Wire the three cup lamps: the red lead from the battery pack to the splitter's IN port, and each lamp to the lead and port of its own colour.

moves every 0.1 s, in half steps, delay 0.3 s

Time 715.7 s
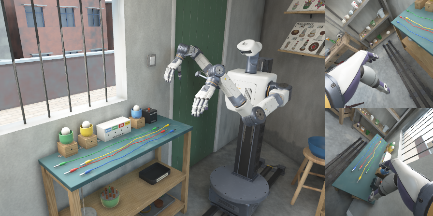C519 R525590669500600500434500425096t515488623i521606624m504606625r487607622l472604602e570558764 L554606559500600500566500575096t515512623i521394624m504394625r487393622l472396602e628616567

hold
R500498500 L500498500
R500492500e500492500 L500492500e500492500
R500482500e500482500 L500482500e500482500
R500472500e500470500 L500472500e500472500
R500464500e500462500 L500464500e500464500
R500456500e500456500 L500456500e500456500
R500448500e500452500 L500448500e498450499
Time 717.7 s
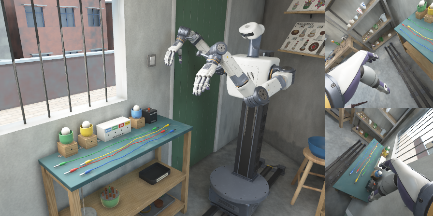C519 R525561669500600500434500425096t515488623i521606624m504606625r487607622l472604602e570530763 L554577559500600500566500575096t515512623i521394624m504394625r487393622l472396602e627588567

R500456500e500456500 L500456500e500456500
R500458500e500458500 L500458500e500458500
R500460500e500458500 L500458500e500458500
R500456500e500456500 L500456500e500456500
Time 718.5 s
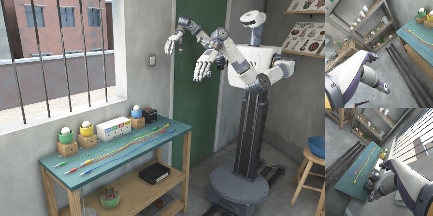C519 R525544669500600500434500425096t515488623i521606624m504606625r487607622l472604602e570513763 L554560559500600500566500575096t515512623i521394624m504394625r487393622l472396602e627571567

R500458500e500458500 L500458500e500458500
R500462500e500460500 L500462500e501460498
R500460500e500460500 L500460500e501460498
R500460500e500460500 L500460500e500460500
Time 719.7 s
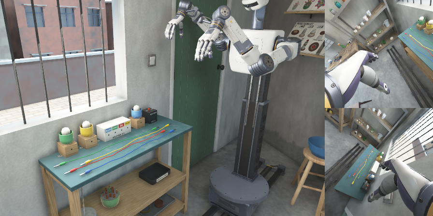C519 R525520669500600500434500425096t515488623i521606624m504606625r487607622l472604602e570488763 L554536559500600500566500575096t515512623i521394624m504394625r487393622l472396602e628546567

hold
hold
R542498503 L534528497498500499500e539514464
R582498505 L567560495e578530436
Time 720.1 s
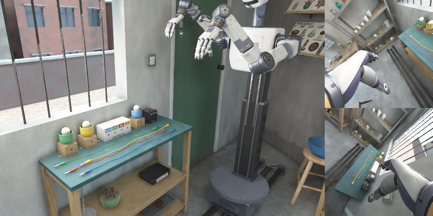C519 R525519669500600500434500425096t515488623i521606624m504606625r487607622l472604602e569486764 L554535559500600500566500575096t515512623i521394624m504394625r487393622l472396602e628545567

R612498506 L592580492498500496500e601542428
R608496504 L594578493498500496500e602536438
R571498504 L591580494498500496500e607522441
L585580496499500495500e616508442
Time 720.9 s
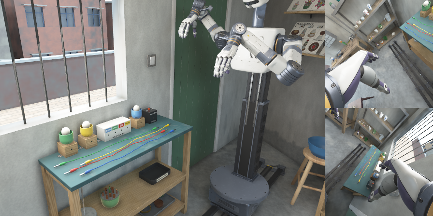C519 R546519671499600500434500425096t515488623i521606624m504606625r487607622l472604602e581486769 L580557557503600496566501575096t515512623i521394624m504394625r487393622l472396602e656553549

L588578495498500496500e602532498
L585580496e604530504
L584578495498500496500
L585580493498500496500
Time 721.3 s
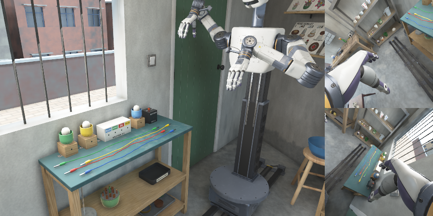C519 R546519670500600500434500425096t515488623i521606624m504606625r487607622l472604602e580486768 L597573556505600495566500575096t515512623i521394624m504394625r487393622l472396602e678554543

L586578494496500495500
L588580495
L588578495498500496500
L586578494498500496500
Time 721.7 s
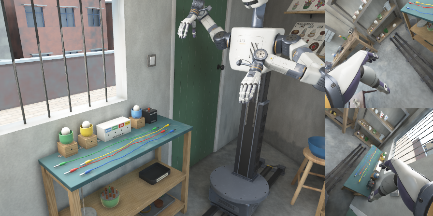C519 R546519670500600500434500425096t515488623i521606624m504606625r487607622l472604602e580487768 L614589555508599493566500575096t515512623i521394624m504394625r487393622l472396602e699559545

L585578493498500496500
L584578495498500496500
L586580494498500496500
L581574495498500496500
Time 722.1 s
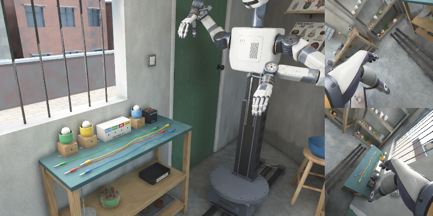C519 R546519670500600500434500425096t515488623i521606624m504606625r487607622l472604602e580487768 L631605553510599490566500575096t515512623i521394624m504394625r487393622l472396602e720558550

L555548497
L523520499
hold
hold
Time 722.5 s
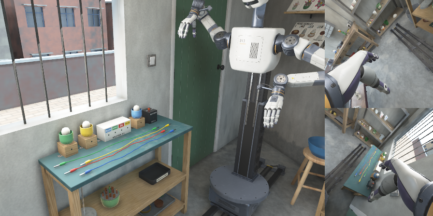C519 R546519670500600500434500425096t515488623i521606624m504606625r487607622l472604602e580487768 L647620552513599489566500575096t515512623i521394624m504394625r487393622l472396602e736553556

hold
hold
hold
R503498499
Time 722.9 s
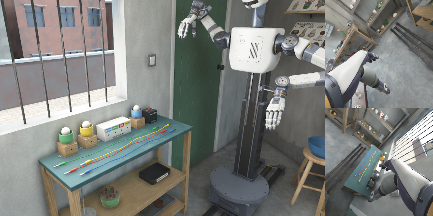C519 R546519670500600500434500425096t515488623i521606624m504606625r487607622l472604602e580487768 L649621552513599489566500575096t515512623i521394624m504394625r487393622l472396602e738551557

hold
hold
hold
B501500499
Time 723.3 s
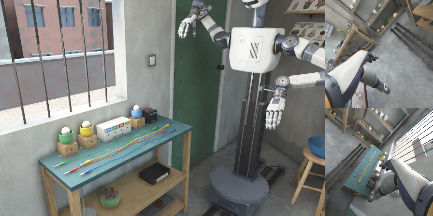C519 R546518670500600500434500425096t515488623i521606624m504606625r487607622l472604602e580486768 L649621552513599489566500575096t515512623i521394624m504394625r487393622l472396602e738551557

B503500495
B507500490
B512500484
R497502498 B516500478
B520500472
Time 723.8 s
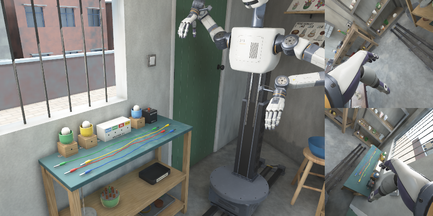C519 R546518671500600500433500426096t515488623i521606624m504606625r487607622l472604602e580486768 L647621552513599488567500574096t515512623i521394624m504394625r487393622l472396602e737551557

B524501467
B529502462
B533503457
B538504452
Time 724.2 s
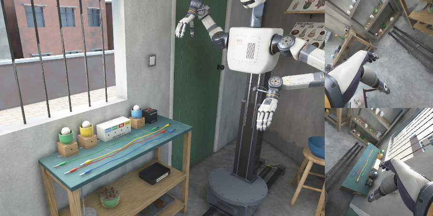C519 R541519673500600500428500430096t515488623i521606624m504606625r487607622l472604602e582486768 L634621548512599488572500570096t515512623i521394624m504394625r487393622l472396602e726551548

B542506449
B546509444
B550511440
B555514435
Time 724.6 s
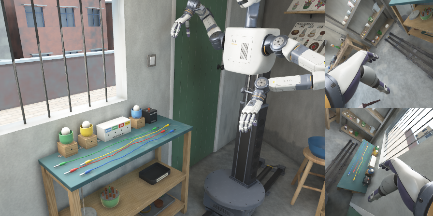C519 R534518677500600500420500440096t515488623i521606624m504606625r487607622l472604602e586487766 L610621541510599486580500560096t515512623i521394624m504394625r487393622l472396602e702551530

B558518433
B561523430
B562526428
B565531425
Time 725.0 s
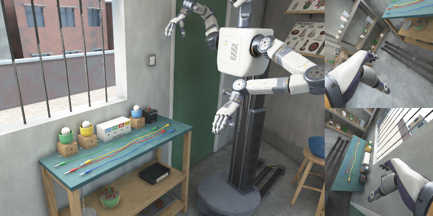C519 R524518680500600500411500455096t515488623i521606624m504606625r487607622l472604602e591487760 L576621532508599485589500545096t515512623i521394624m504394625r487393622l472396602e666551507

B566536423
B565541422
B563544421
B562548420
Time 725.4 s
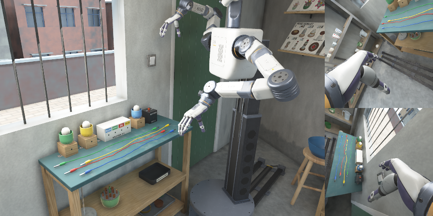C519 R516519680500600500403500474096t515488623i521606624m504606625r487607622l472604602e597487745 L535621525504599483597500526096t515512623i521394624m504394625r487393622l472396602e619551482

B560553420
B555555422
B552558421
B548559421
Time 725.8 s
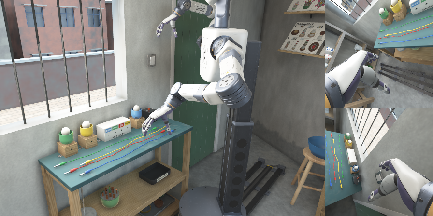C519 R510519676500600500400500497096t515488623i521606624m504606625r487607622l472604602e604487722 L494621520501599483600500503096t515512623i521394624m504394625r487393622l472396602e566551461

B542560424
B537559427
B533558429
B528557431
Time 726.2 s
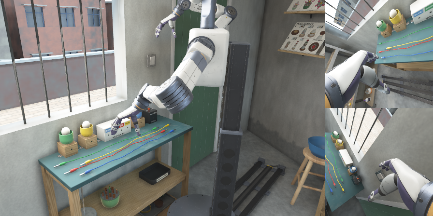C519 R509518668500600500402500519096t515488623i521606624m504606625r487607622l472604602e610487692 L458621520497599483598500481096t515512623i521394624m504394625r487393622l472396602e514551447

B523555435
B519551439
B515548442
B512544445
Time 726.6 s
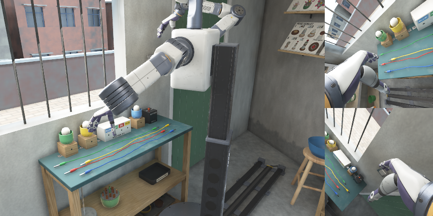C519 R511519658500600500408500539096t515488623i521606624m504606625r487607622l472604602e615487660 L432621523494599484592500461096t515512623i521394624m504394625r487393622l472396602e470551440

B510540449
B507536454
B504531460
B503527465
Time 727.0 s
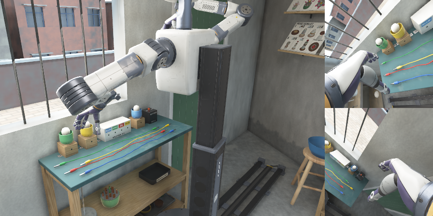C519 R515518647500600500415500553096t515488623i521606624m504606625r487607622l472604602e617487633 L415621527491599486585500447096t515512623i521394624m504394625r487393622l472396602e438551440

B502523470
B501518475
B501514481
B501510486
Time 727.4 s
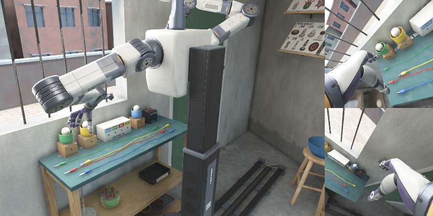C519 R520518639500600500422500563096t515488623i521606624m504606625r487607622l472604602e619487612 L407621531489599487578500438096t515512623i521394624m504394625r487393622l472396602e418551442

B500506492
hold
hold
hold
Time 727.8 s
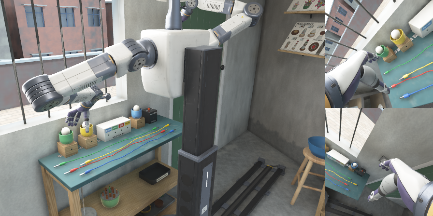C519 R522519636500600500425500566096t515488623i521606624m504606625r487607622l472604602e620486602 L403621534489599487575500434096t515512623i521394624m504394625r487393622l472396602e409551444

hold
hold
hold
hold
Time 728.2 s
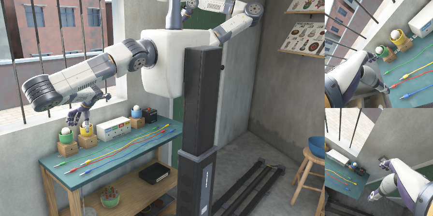C519 R522519636500600500425500567096t515488623i521606624m504606625r487607622l472604602e620486601 L404621534489599487575500433096t515512623i521394624m504394625r487393622l472396602e408551445

hold
hold
hold
hold
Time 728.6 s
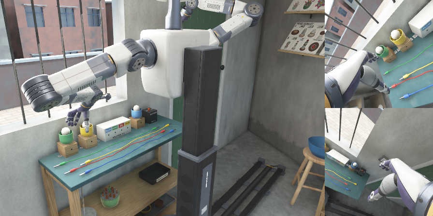C519 R522518636500600500425500567096t515488623i521606624m504606625r487607622l472604602e620486601 L404621534489599487575500433096t515512623i521394624m504394625r487393622l472396602e408551445

hold
R500504504
R499512513501502498500e497504514
R499524527500502496500e495510529
R497538537499504495500e492514542
R496550551499504493500e489520551
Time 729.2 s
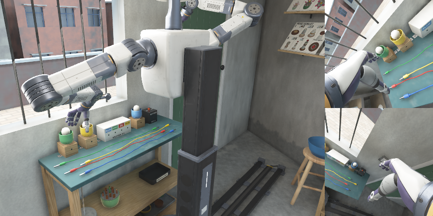C519 R522519636500600500425500567096t515488623i521606624m504606625r487607622l472604602e620487601 L404621534489599487575500433096t515512623i521394624m504394625r487393622l472396602e408551445

R495564557500506491500e484526560
R493578561501506489500e482536568
R490590561503506490500e477546572
R486604561504506489500e474554577
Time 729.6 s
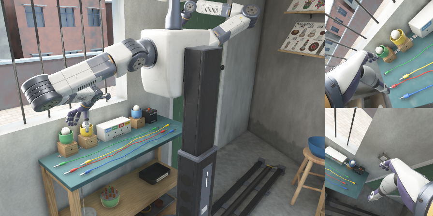C519 R522525643503600500427503568096t515488623i521606624m504606625r487607622l472604602e618489609 L403621534489599487575500433096t515512623i521394624m504394625r487393622l472396602e408551445

R482616556504504489500e470562577
R479628548505504487500e465570577
R476636537507502488500e463582573
R474638525508500491500e462586563
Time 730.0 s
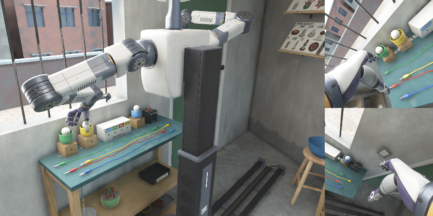C519 R520542655510599500430507571096t515488623i521606624m504606625r487607622l472604602e614498623 L404621534489599487575500433096t515512623i521394624m504394625r487393622l472396602e408551445

R471640511508498493500e464598555
R469640494507498495500
R466634478508496498500
R468626468507494499500
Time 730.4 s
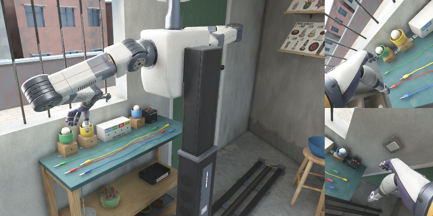C519 R516568663518598503432511572096t515488623i521606624m504606625r487607622l472604602e607513637 L403621534489599487575500433096t515512623i521394624m504394625r487393622l472396602e408551445

R466614458507494504500
R467602449506494506500
R469588445504494505500
R472572445503494506500
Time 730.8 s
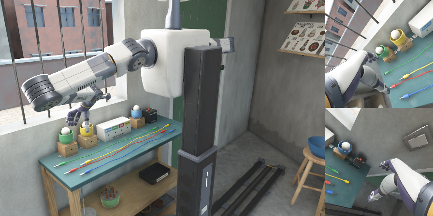C519 R510595660520598508430509571096t515488623i521606624m504606625r487607622l472604602e600533644 L404621534489599487575500433096t515512623i521394624m504394625r487393622l472396602e408551445

R474560448503494506500
R478546453502496508500
R484532463501498505500
R490522473500498504500
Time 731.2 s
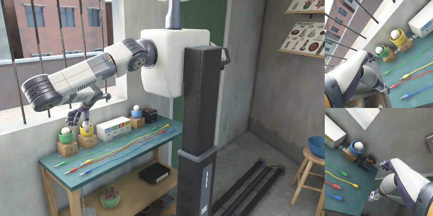C519 R503613650517598511427504569096t515488623i521606624m504606625r487607622l472604602e595550645 L404621534489599487575500433096t515512623i521394624m504394625r487393622l472396602e408551445

R495512485
R499504495
R498500499
hold
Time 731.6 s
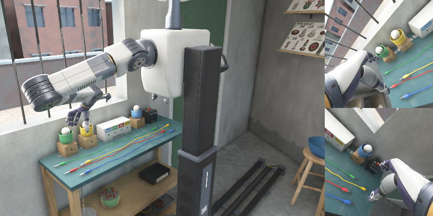C519 R500620642512598513426501567096t515488623i521606624m504606625r487607622l472604602e592559642 L404621534489599487575500433096t515512623i521394624m504394625r487393622l472396602e408551445

hold
hold
hold
R501500503
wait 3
